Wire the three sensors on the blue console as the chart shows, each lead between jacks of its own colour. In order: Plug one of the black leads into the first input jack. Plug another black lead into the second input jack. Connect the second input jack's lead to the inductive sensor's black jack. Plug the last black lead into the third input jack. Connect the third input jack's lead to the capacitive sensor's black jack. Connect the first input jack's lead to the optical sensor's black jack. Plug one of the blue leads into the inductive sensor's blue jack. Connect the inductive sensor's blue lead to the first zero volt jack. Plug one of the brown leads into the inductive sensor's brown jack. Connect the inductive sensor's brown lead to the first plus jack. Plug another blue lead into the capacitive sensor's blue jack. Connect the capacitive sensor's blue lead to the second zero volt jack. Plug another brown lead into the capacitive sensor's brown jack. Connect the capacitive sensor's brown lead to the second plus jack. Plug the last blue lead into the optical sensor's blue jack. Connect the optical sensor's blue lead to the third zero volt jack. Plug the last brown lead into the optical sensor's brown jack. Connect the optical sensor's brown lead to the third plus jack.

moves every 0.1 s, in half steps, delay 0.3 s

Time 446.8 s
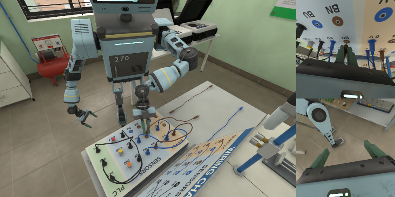C543 R387757441568573493485504401110e365645469 L507649345514576437598500521011e562581418

hold
L500510502
L500520500502500500500
L500530500
L500532500e494512498
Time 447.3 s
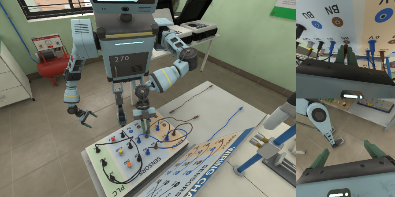C543 R387757441568573493485504401110e365645469 L507649345514576437598500521011e562582418

L500532500
L500520502
L500510500
L500500500
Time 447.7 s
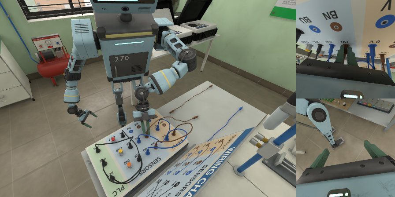C543 R387757441568573493485504401110e365645469 L507652345514576436598500521011e561584417

L500498500
hold
hold
hold
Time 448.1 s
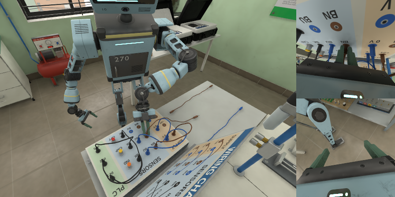C543 R387757441568573493485505401110e365645469 L507652345514577437598499521011e561583417

hold
L500498502500500500517
hold
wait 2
L499492508
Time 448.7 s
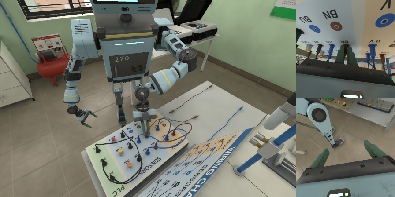C543 R387757440568573493485504401110e365645469 L507652345514577437598500521020e561583417

L495474520
L499456542504502496500
L509442566511506487500e521444509
L526442582520514476512e525430512
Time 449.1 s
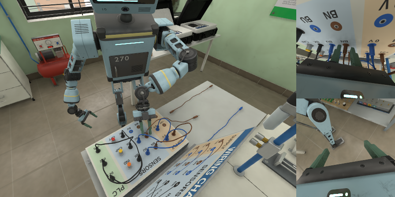C543 R387757441568573493485505401110e365645469 L507651346514577438598499521028e562583417

L549448591530520466500e527426518
L572468587539524459500
L590482574543526459500
L597500559547528460500
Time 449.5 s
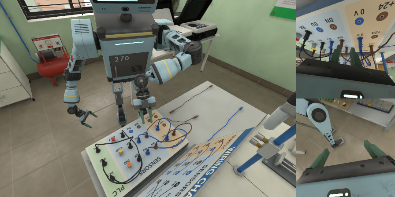C543 R387757441568573493485505401110e365645469 L510639361519581444598485513040e568568421

L596506549548528464500e530472524
L595510543550528468500e524478520
L595512537552528470500e523488518
L595514531552528474500e519496515
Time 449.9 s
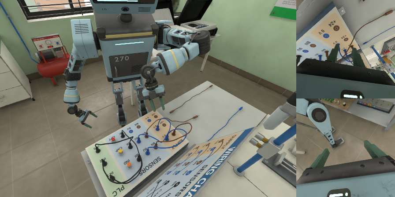C543 R387757441568573493485504401110e365645469 L526635375534586462591460489040e574562425

L596516525552528476500
L596518521555528480500
L597520517557528484500
L601524515557526488500
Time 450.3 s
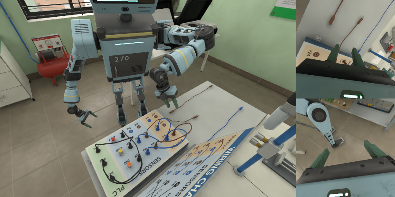C543 R387757441568573493485504401110e365645469 L547638383548587486574452453040e580558429

L607528512558526492500e506520500
L601538511554522494500
L583556510548518497500e499556490
L555564508534514498500e499570490
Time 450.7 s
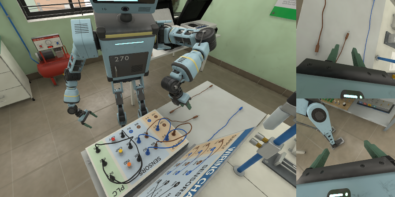C543 R387757441568573493485504401110e365645469 L569643387558581511556470423040e583562431

L524558504516508499500
L504540500
L498518498
hold
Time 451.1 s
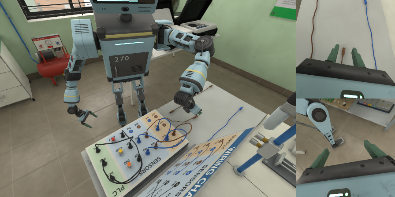C543 R387757441568573493485505401110e365645469 L588655389563571531544500410040e583575429

hold
L500520500500498500486
L500538500500496498500
L498542502e494538496
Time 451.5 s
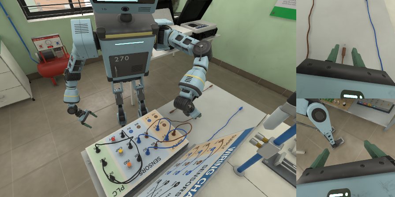C543 R387757441568573493485504401110e365645469 L588659389564571530543500410040e582576429

L498534500e500538502
L500524500
L500512500
L500506500
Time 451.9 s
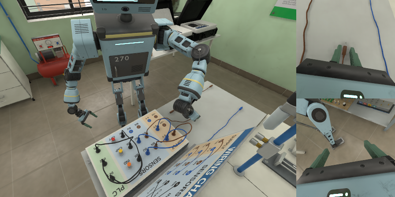C543 R387757441568573493485505401110e365645469 L588665389564570532544500410026e581582428

hold
L500506500500500502474
hold
hold
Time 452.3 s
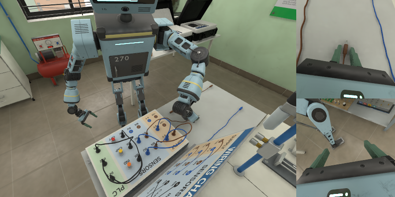C543 R387757441568573493485504401110e365645469 L587668389564570532545499411026e581585428

hold
hold
hold
L498482504
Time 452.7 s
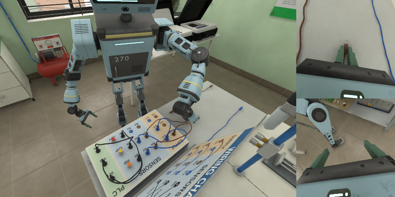C543 R387757441568573493485505401110e365645469 L588668389564570531545499411011e581585428

L496458504498498502500
L484438495478494506500
L467438490459490509500
L453446485447486514500
L445462484443484518500
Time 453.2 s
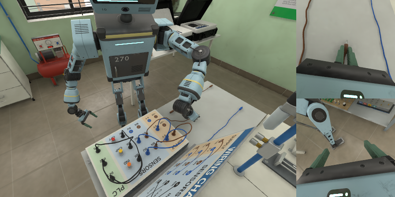C543 R387757441568573493485504401110e365645469 L587663389563571531545499411011e583582429

L441474484441482522500e535476538
L441480484442480526500
L439482482444478530500
L439484482446478534500
